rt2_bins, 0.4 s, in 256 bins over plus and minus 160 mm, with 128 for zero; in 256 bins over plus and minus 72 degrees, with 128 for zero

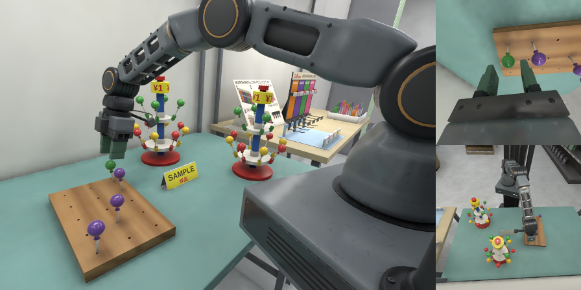R 570 352 116, -7 20 -98, -94 -35 -1, 44. Base. Camera -72 400 365, 81 -49 -34, -49 -87 7

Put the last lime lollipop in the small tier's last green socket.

0 127 132 113 119 128 128 137 128 128 128
